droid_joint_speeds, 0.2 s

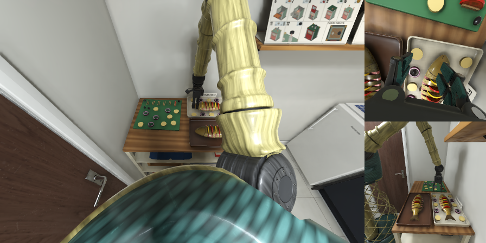R joints 131 28 -24 103 4 -23 -82, 609 -613 110, 0 0 -100, 68 -73 0, 68. Torso joints 827. Base. Head -40 51. Camera 108 -50 790, 49 -41 -77, -65 -76 0

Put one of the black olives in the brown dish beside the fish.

[-0.25, -0.15, 0.18, -0.49, 0.13, -0.32, 0.22, 0.40, -0.008, 0.000, 0.000, 0.00, 0.00, 0.00]
